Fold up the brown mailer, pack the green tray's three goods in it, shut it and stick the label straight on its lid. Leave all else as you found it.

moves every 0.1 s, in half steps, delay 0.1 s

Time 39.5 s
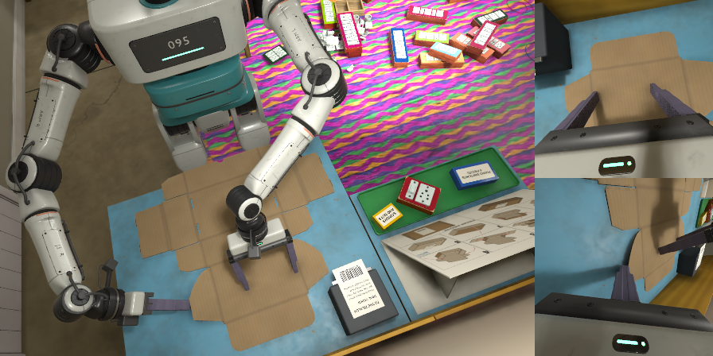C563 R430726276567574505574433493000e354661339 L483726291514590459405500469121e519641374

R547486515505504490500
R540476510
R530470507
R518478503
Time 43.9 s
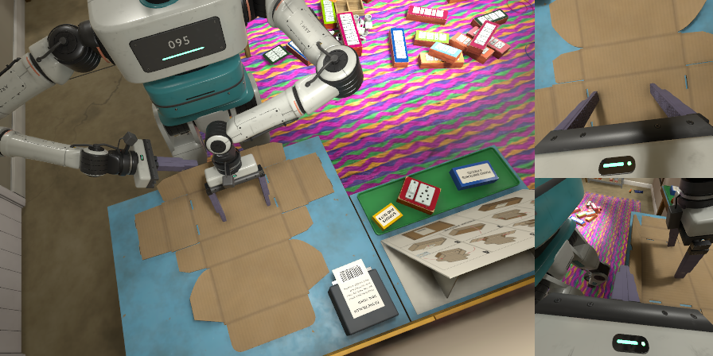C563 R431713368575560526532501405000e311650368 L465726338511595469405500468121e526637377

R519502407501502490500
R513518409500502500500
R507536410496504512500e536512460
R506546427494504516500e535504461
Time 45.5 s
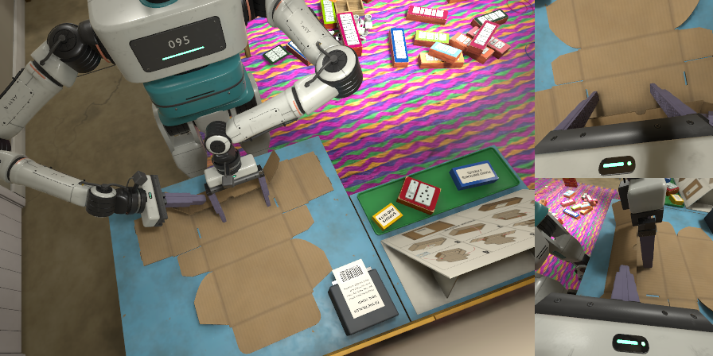C563 R436720346571566526533501406000e322654356 L465726338511594469405500468121e526637377

R495514482
hold
R492504491
R487486506
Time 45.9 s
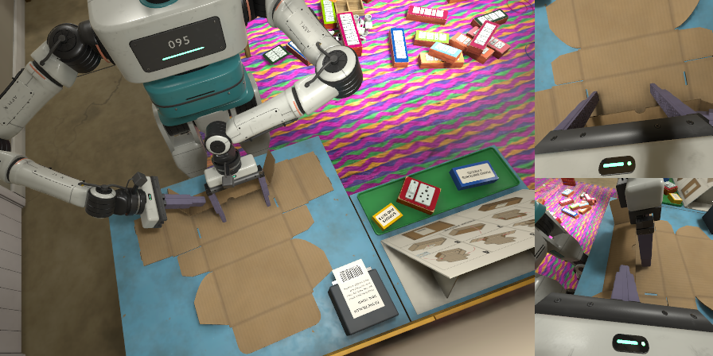C563 R435720344571566524532500405000e321653356 L465726338511594469405500468121e526637377

R479470523
R467460540499502506500
R460456542498502508500
R461460528501502509500
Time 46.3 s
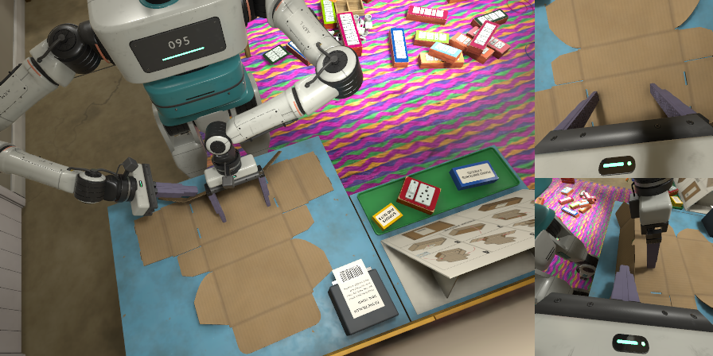C563 R429711352569569522531500405000e314648362 L465726338511594469405500468121e526637377

R458460505502504511500
R451454484504506514500
R451452475504506514500
R459462474503504512500
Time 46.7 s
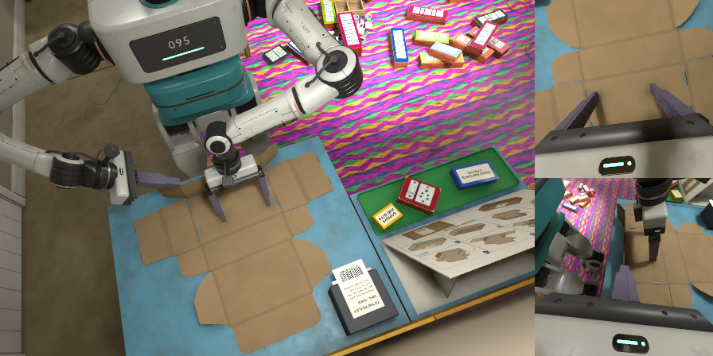C563 R419701350564574521527504404000e309642369 L465726338511594469405500468121e526637377

R474476481503504508500
R489490490
R498498497
hold
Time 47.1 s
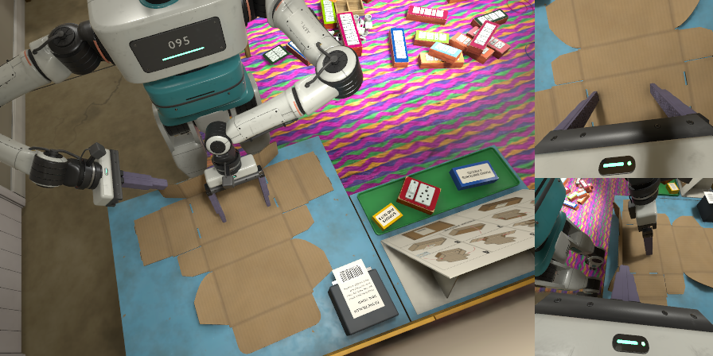C563 R415698348561576520525506403000e308641370 L465726338511594469405500468121e526637377

hold
hold
hold
R501504497
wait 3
R504506469500500500540
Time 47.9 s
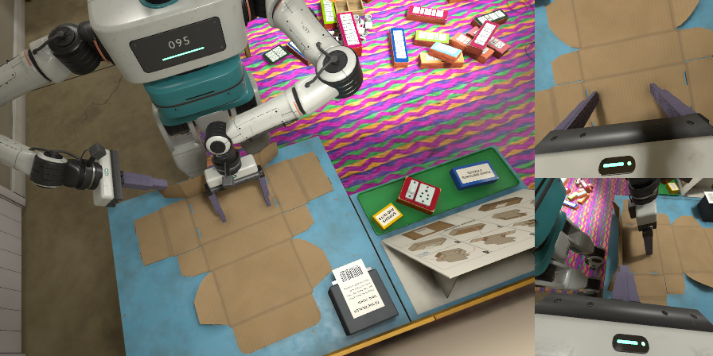C563 R415698348561576520525506403000e308641370 L465726338511594469405500468121e526637377

R507512436501502497540
R510520404503502493540
R510524382504504491540e540516448
R511524372504504491540
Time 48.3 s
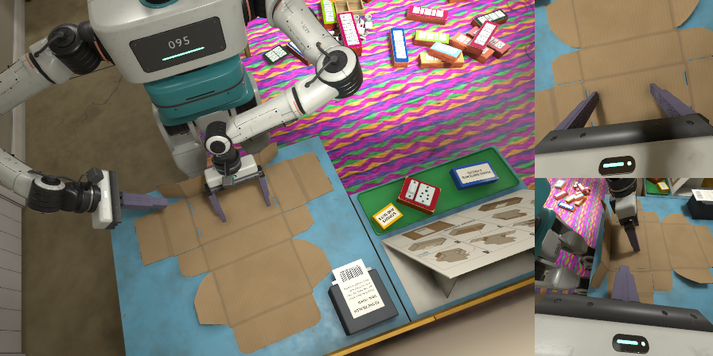C563 R417701329565573521523507403015e315644361 L465726338511594469405500468121e526637377

R510524368502504492540
R510526368502506492540
R511526369502506492540
R511526379500506493524
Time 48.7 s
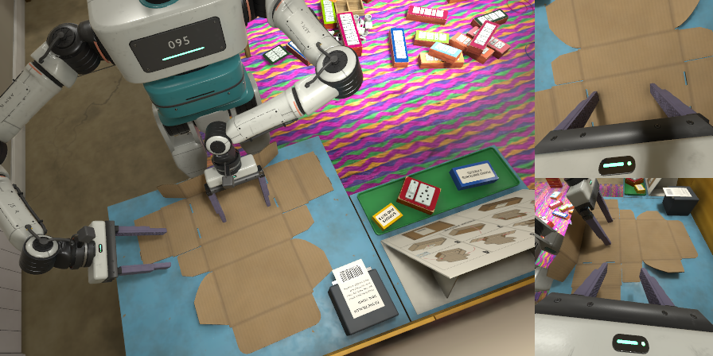C563 R420706300571568521521508403095e330650348 L465726338511594469405500468121e526637377

R512528393500506493500
R520540416502506492500
R528558437505508492500
R531562456507510493500
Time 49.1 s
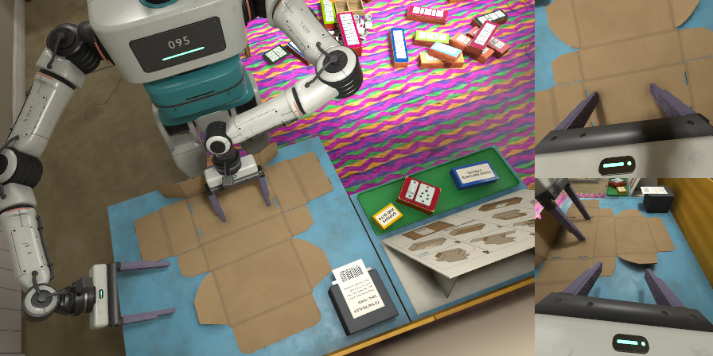C563 R425717281576562520517510402100e352657339 L465726338511594469405500468121e526637377

R528556470506508494500
R534542486503506493500
R553520504502504492500
R564508523502502492500
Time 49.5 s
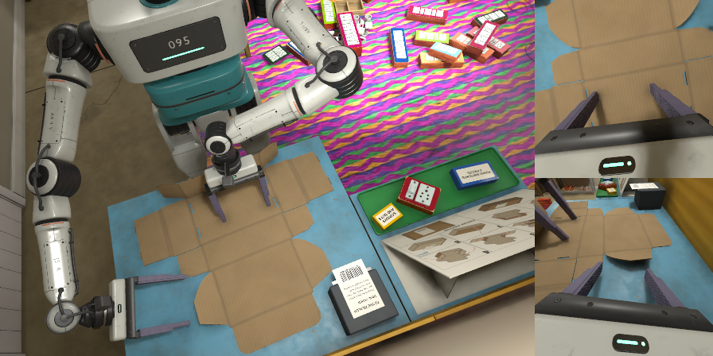C563 R433723280580557519514512402100e366663337 L465726338511594469405500468121e526637377

R569502537502500492500
R565500542500500493500
R556498540501500494500e469506511
R540490533502498496500e481496503
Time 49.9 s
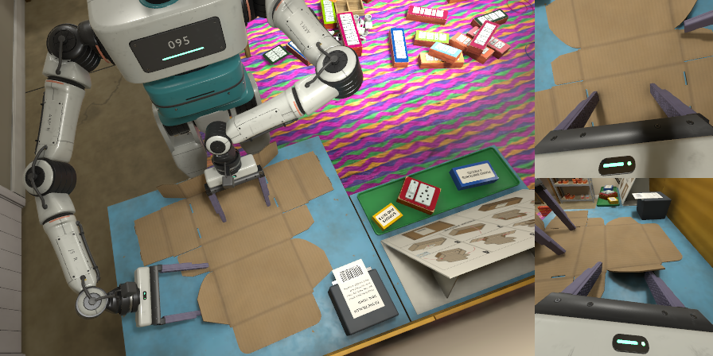C563 R446723288583553518514512402100e358666340 L465726338511595469405500467120e526637377

R521472522502496499500
R508450523503492501500
R501434531504490502500
R496428538503490501500
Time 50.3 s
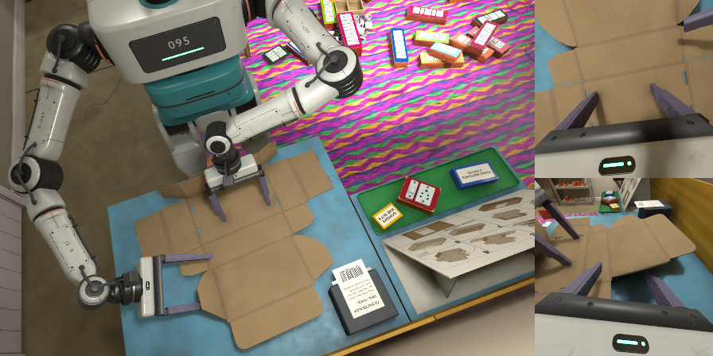C563 R446713291582554519514513402100e351661340 L465726339511595470406500467120e526637377

R493428545
R493436545502492499500
R493448538
R502478518503492498500
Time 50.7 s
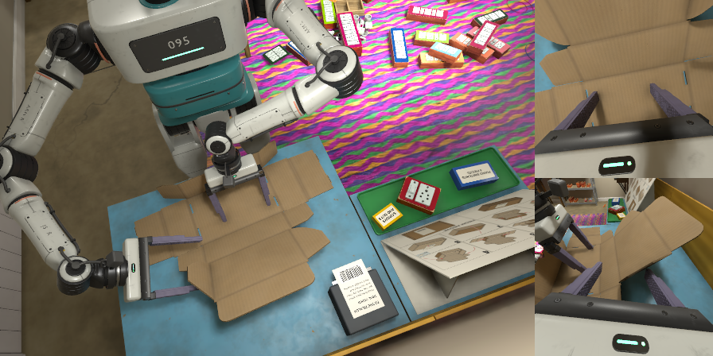C563 R443700299582554520515513402100e340654342 L465726339511595470406500467120e526637377

R513520487504494500500
R519554467506496498500
R520576461506498498500
R518582469508498497500
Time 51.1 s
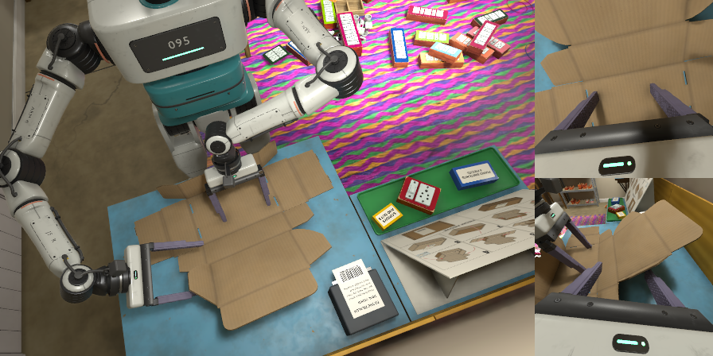C563 R445709293582553522515517403100e350659340 L465726339511595470406500467120e526637377

R516576480508496497500
R519560493506496498500
R529536505503494498500
R531502518499492498500
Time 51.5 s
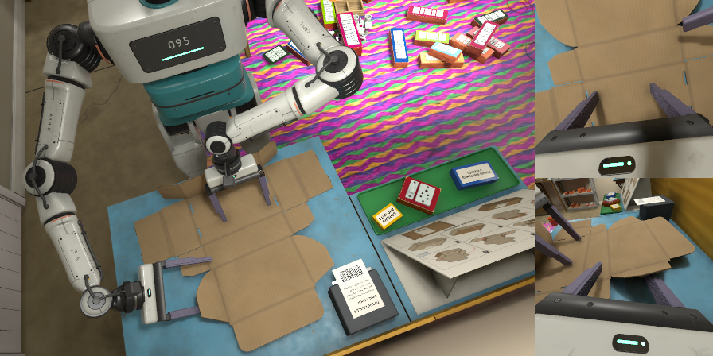C563 R448721289583551524515520403100e363665339 L466726339511595470406500466121e526637377

R521466529494488499500
R507442545490484499500
R497432562486482497500e427466509
R495442581487478494500e427470516
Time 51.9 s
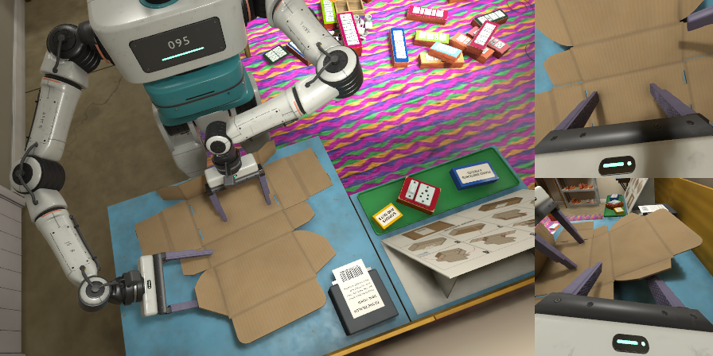C563 R448710294582553521519511402101e350660340 L466726339511595470406500465121e526637377

R494462594490476495500
R495488596493474497500
R499510584499476498500
R499528565502478499500
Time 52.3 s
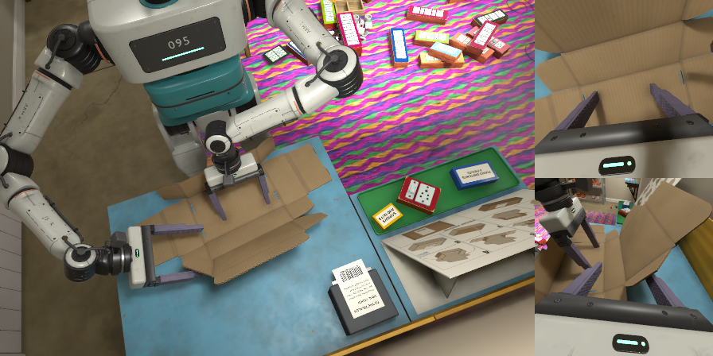C563 R444703308583552522526500403100e336657345 L465726340511595471406500466120e527637377

R504546562501478502500
R506558553502482503500
R505562542502486503500
R507552529502486503500
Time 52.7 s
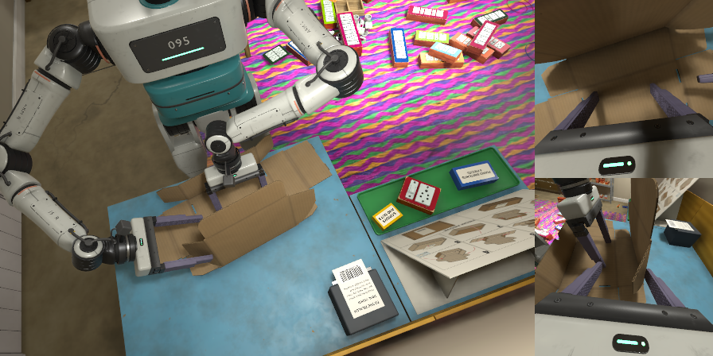C563 R442712316581552525531498405100e334660348 L465726339510595471406500467120e527637378

R511532521
hold
hold
R511516514507492503494
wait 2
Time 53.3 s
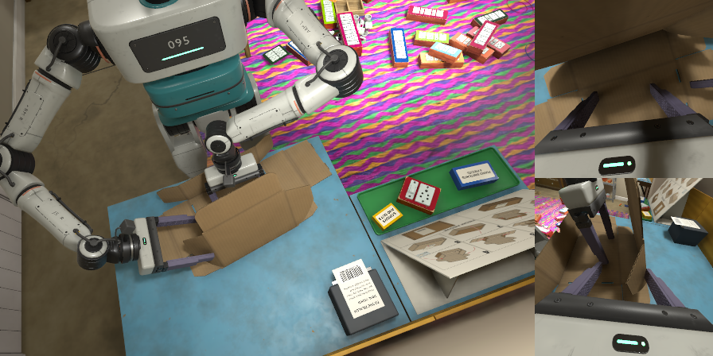C563 R442714316581552526532497405100e334661348 L465726339511595470406500467120e527637378

hold
R511518517507490503494
R509516518
R508516521507490503494
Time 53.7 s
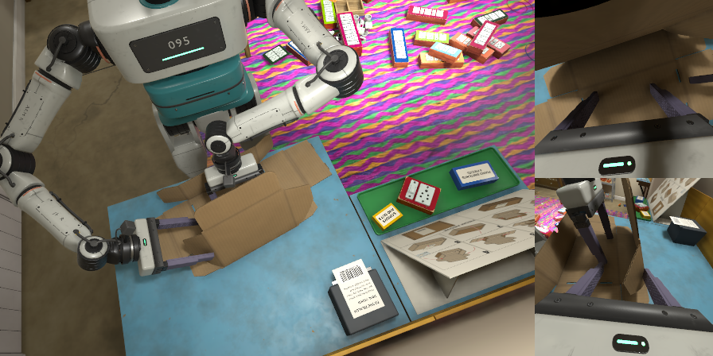C563 R442714316581552526532497405091e335661348 L465726339510595471406500467120e527637377

hold
R508518523508490505494
hold
R507520526509490504494
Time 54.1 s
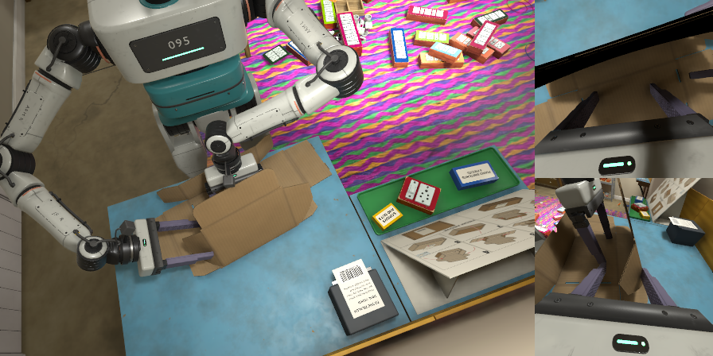C563 R443714315581553525532496405081e335661348 L465726340510595471406500467120e527637377

hold
R507522526509490504494
hold
R507524529510490505494
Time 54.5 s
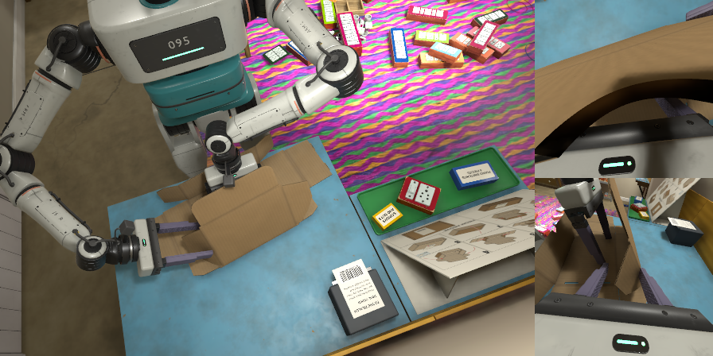C563 R443713315582553524531495405071e334661348 L465726340510595471406500467120e527637378

hold
R506526532510488505494
hold
R506528532512488504494
